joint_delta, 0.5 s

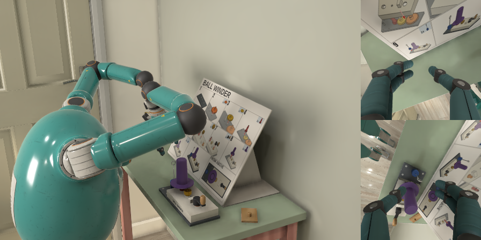R joints 111 40 -68 119 -85 88 -113, 341 25 1090, 24 10 -96, 76 60 26, 59, tips 0 -39 146, 12 37 146, -12 37 147. L joints 98 95 -73 132 -87 81 -54, 393 299 1066, 31 5 -95, -38 -91 -17, 31, tips 0 25 146, 12 -23 147, -12 -23 147. Torso joints 481. Base. Camera -35 -1433 1722, 27 90 -33, 96 -29 -3

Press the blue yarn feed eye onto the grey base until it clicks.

R477531524552484462524501t500500500i500501500m500500500 L500500500500500500501499t500499500i500500500m500499500 B500500500
